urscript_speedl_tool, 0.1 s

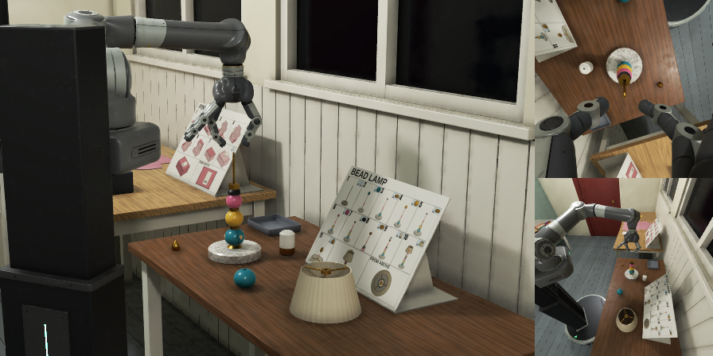R -94 405 2232, 0 100 0, -100 0 -9, 42, tips 0 -34 176, 30 125 157, 0 32 178, -30 124 157. Base. Camera 749, 0 23 97, 100 0 0

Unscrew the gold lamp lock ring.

speedl(in_tool([0.003, 0.001, 0.036, 0.00, 0.00, 0.00]), a=5)
rq_move(185)
set_thumb([0.000, 0.000, 0.000])
set_index([0.000, 0.000, 0.000])
set_middle([0.000, 0.000, 0.000])
set_ring([0.000, 0.000, 0.000])
set_base([0.000, 0.000, 0.00])
